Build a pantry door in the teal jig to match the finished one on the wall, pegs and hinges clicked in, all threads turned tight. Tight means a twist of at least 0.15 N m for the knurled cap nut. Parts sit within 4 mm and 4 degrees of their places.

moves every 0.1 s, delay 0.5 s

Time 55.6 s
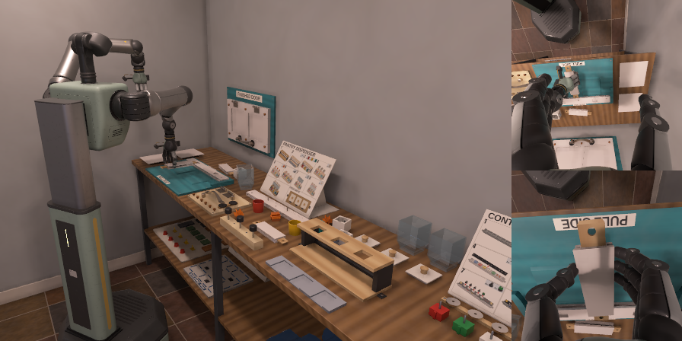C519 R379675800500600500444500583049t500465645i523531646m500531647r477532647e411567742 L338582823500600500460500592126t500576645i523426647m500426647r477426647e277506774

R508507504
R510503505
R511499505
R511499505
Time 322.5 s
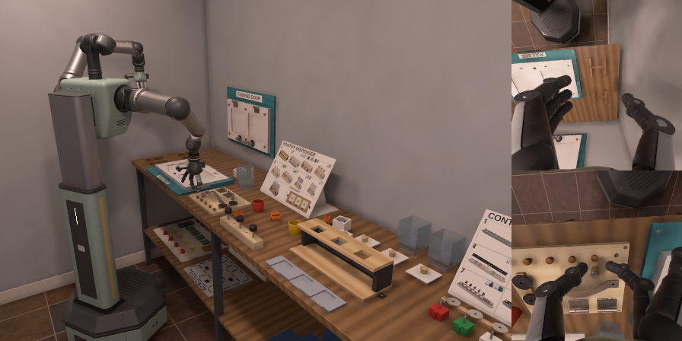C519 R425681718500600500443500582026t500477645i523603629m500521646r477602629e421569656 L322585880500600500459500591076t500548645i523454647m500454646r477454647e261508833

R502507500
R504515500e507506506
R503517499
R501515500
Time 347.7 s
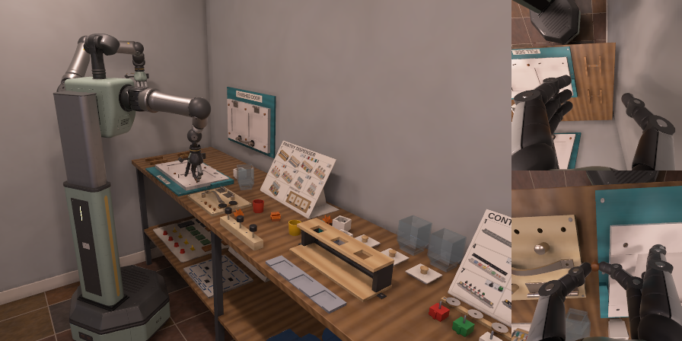C519 R422678750500600500442500582009t500483644i523584643m500510646r477579645e441574687 L320585887500600500456500590076t500548645i523454647m500454646r477454647e261509838

R485498550e497496561
R485499551
R485499551
R485499550
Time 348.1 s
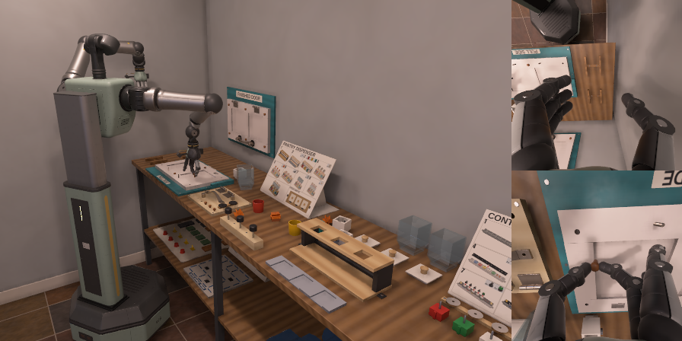C519 R416678773500600500443500582009t500483644i523584643m500510646r477579645e450573717 L320585887500600500456500590076t500548645i523454647m500454646r477454647e261509838

R485498551
R485498550e481499546
R485498550e478500545
R485498550501500500500e476502542
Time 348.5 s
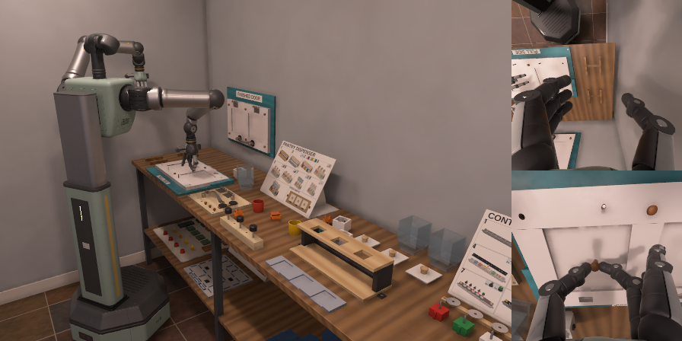C519 R409678798500600500443500582009t500483644i523584643m500510646r477579645e448572749 L320585887500600500456500590076t500548645i523454647m500454646r477454647e260509838

R485498550e473503542
R486499550e470501540
R486499550
R486498550
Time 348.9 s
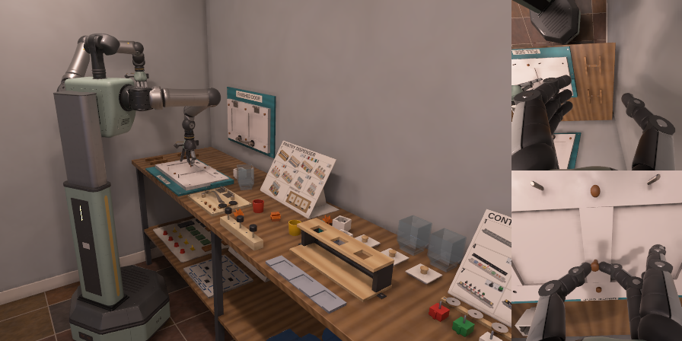C519 R403678818500600500443500582009t500483644i523584643m500510646r477579645e442572765 L320585887500600500456500590076t500548645i523454647m500454646r477454647e260508838

R485499550
R485500550
R487502543
R491505534501500500500
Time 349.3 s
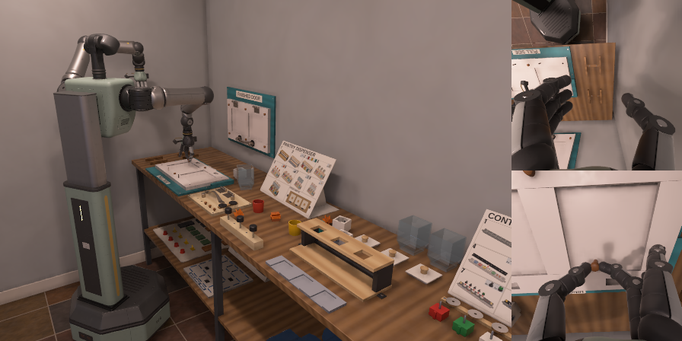C519 R397678841500600501443499582009t500483644i523584643m500510646r477579645e431573783 L320585887500600500456500590076t500548645i523454647m500454646r477454647e260509838

R495509520
R498511509
R500507501
hold
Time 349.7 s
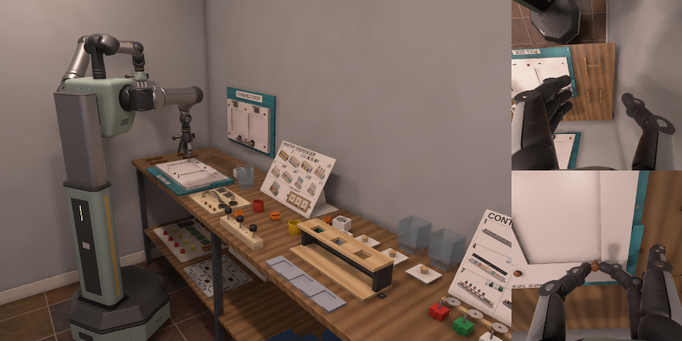C519 R391678863500600501443499582009t500483644i523584643m500510646r477579645e414575799 L320585887500600500456500590076t500548645i523454647m500454646r477454647e260509838

R501499498
hold
hold
hold
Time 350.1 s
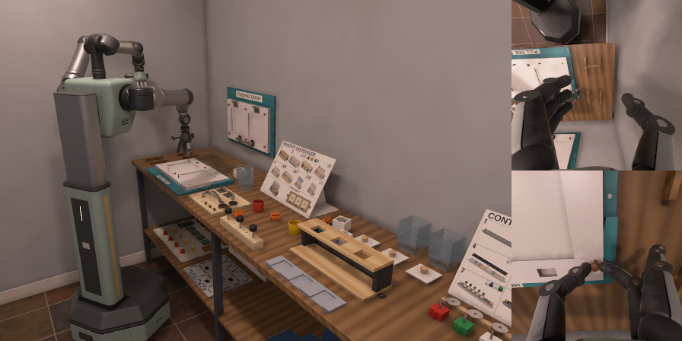C519 R388682874499600501443499582009t500483644i523584643m500510646r477579645e401579806 L320585887500600500456500590076t500548645i523454647m500454646r477454647e260509838

R500499497
hold
R500499497
hold
hold
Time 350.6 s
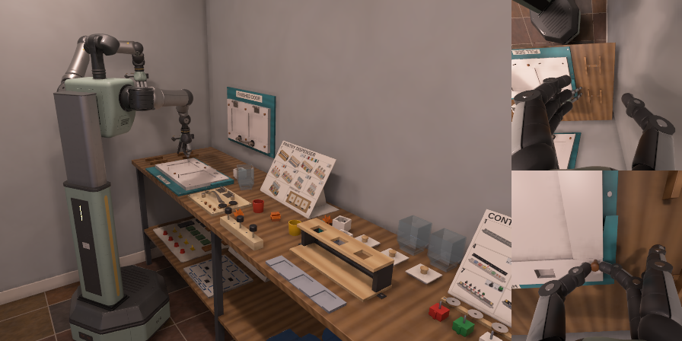C519 R388682874500600501443499582009t500483644i523584643m500510646r477579645e401579806 L320585887500600500456500590076t500548645i523454647m500454646r477454647e260509838

hold
R506499500499501499500
R511500501497502499500
R512500501497502499500
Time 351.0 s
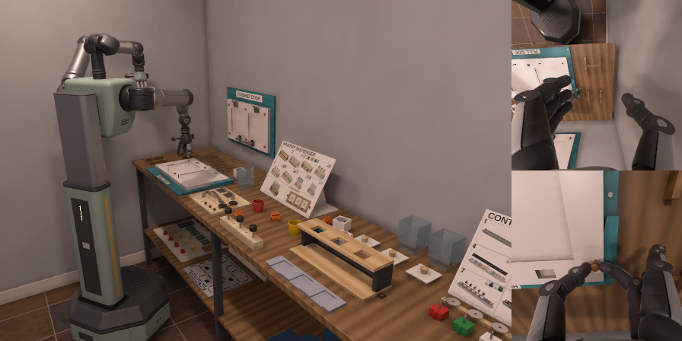C519 R388682873500600501442499582009t500483644i523584643m500510646r477579645e402579805 L320585887500600500456500590076t500548645i523454647m500454646r477454647e260509838

R511499501498502498500
hold
R502499498
hold
hold
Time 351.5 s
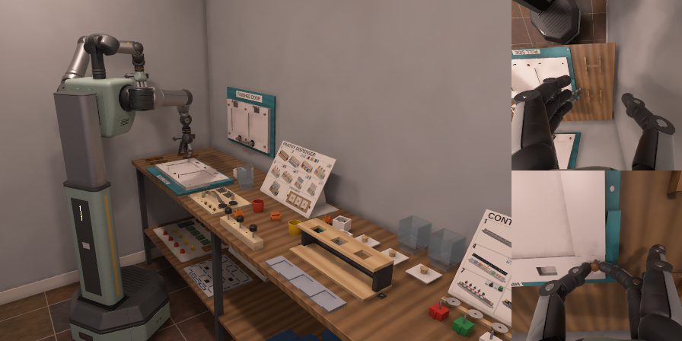C519 R391682874500600499444501583009t500483644i523584643m500510646r477579645e399580806 L320585887500600500456500590076t500548645i523454647m500454646r477454647e260509838

R501502495502500501500
R501502493504500502500
R501501494
R500500497502500501500
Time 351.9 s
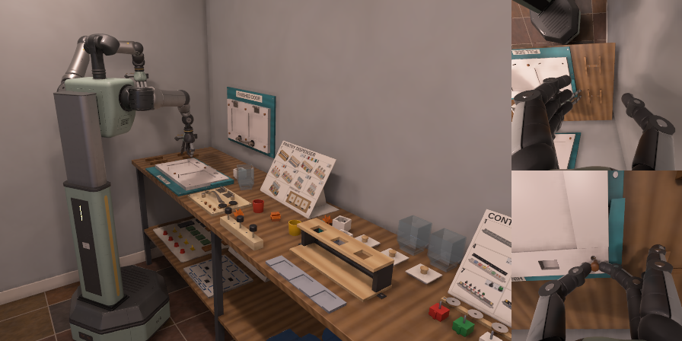C519 R394682875502600497445503584009t500483644i523584643m500510646r477579645e396581808 L320585887500600500456500590076t500548645i523454647m500454646r477454647e260509838

R499501498
R499502498
R499503499
R500503499
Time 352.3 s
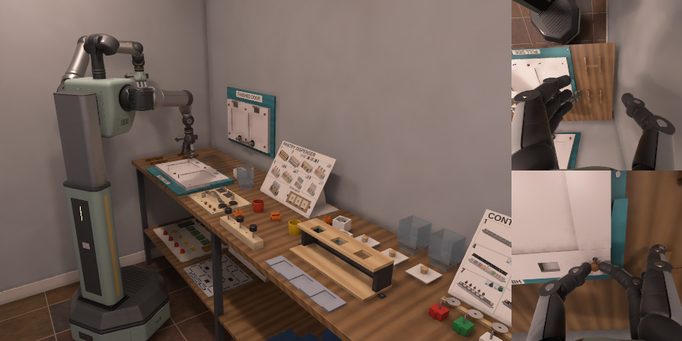C519 R394683873500600501445500584009t500483644i523584643m500510646r477579645e401580805 L320585887500600500456500590076t500548645i523454647m500454646r477454647e260509838

hold
R500499498
hold
hold
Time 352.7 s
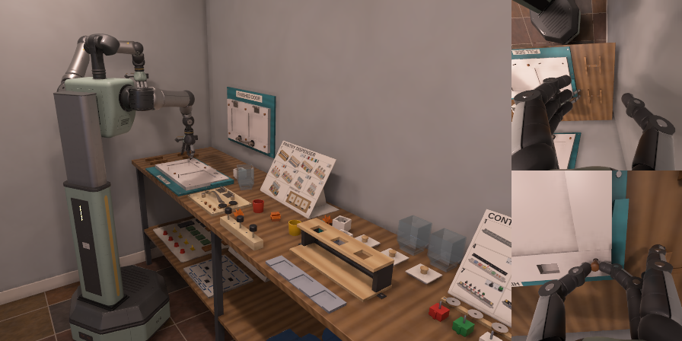C519 R394684873500600502445499584009t500483644i523584643m500510646r477579645e403581804 L320585887500600500456500590076t500548645i523454647m500454646r477454647e260509838

R500500498
R500501498
R500502498
R499502498t500506498m500493497r500498501
Rt500505498i500505497m500494498r500499500
R500501498t500506498m500493498
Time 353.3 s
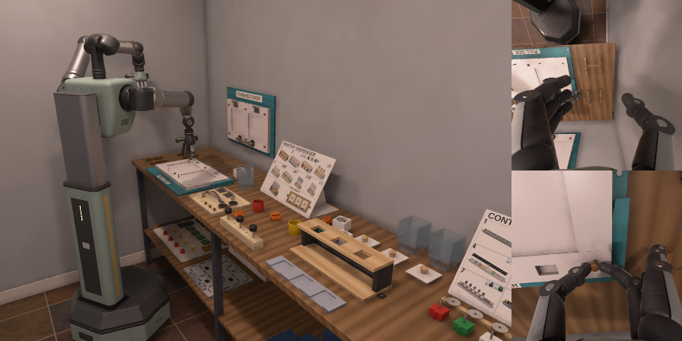C519 R394685873500600502445499584009t500483644i523584643m500510646r477579645e403582805 L320585887500600500456500590076t500548645i523454647m500454646r477454647e260509838

Rm500491497
Rt500507498m500488496
Rt500509496m500484493
Rt500513495m500481491
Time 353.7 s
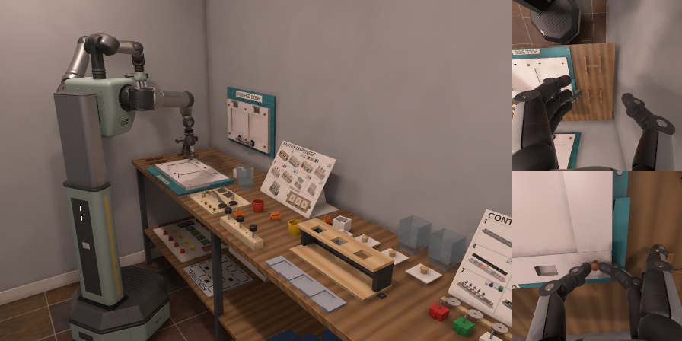C519 R394685873500600502445499584009t500483644i523584643m500510646r477579645e402582805 L320585887500600500456500590076t500548645i523454647m500454646r477454647e260509838

R500502498m500480490
R500503498
R500504497
hold
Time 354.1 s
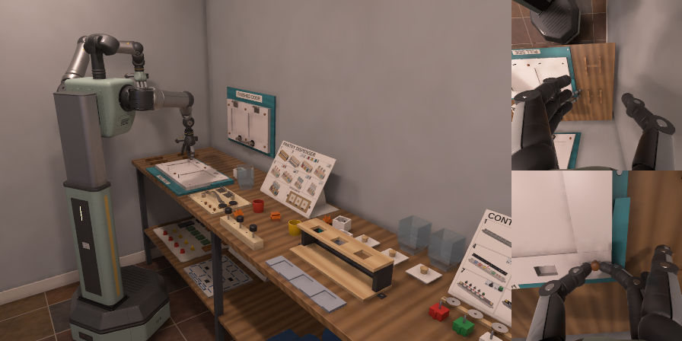C519 R394686873500600502445499584009t500484644i523589640m500510646r477578645e402582805 L320585887500600500456500590076t500548645i523454647m500454646r477454647e260509838

hold
hold
Rt500506498m500489496
R500502497t500499500m500499500
